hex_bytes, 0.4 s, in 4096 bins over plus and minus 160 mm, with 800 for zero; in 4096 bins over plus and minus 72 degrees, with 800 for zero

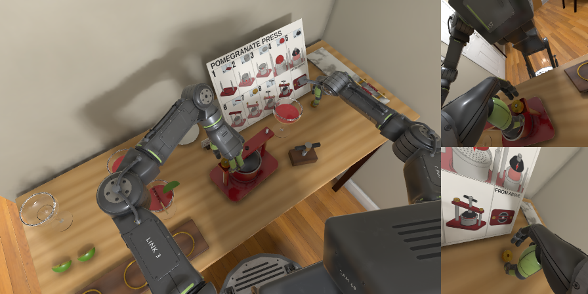R 366 863 722, -1 100 1, 21 0 98, 46, tips 15 16 124, 23 77 125, 6 78 126, -10 40 66, -21 39 59. L 0 723 367, 1 100 0, -74 1 68, 42, tips 15 -19 124, 24 -76 125, 6 -76 125, -10 -40 65, -21 -39 59. Base. Camera 915, -2 87 50, 100 2 0

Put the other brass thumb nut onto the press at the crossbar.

7C78407F580080080085780080080080080080080080080080080080080080080087B8666C180B7C96F98B3800800800800800800800800800800800800800800800800800800
